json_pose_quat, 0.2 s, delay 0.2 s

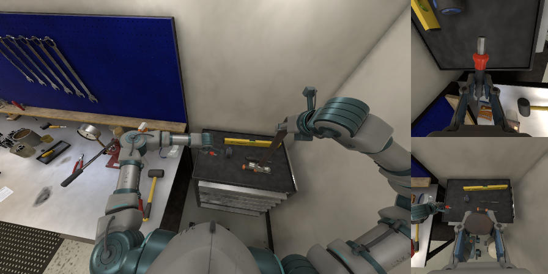R 444 -224 575, 61 4 -79, 5 -100 -1, 31. L 551 85 201, 35 8 -93, -91 26 -32, 18. Base. Head 8 50. Camera 63 9 942, 63 10 -77, 15 -99 0
{"right": {"position": [0.444, -0.224, 0.575], "rotation": [0.013, -0.947, -0.024, -0.321], "gripper": 0.031}, "left": {"position": [0.551, 0.085, 0.201], "rotation": [0.164, -0.605, 0.775, -0.076], "gripper": 0.018}, "base": [0.000, 0.000, 0.000], "head": [0.148, 0.879]}

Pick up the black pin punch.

{"right": {"position": [0.444, -0.224, 0.577], "rotation": [0.014, -0.947, -0.024, -0.321], "gripper": 0.021}, "left": {"position": [0.623, 0.053, 0.150], "rotation": [0.148, -0.545, 0.822, -0.073], "gripper": 0.001}}
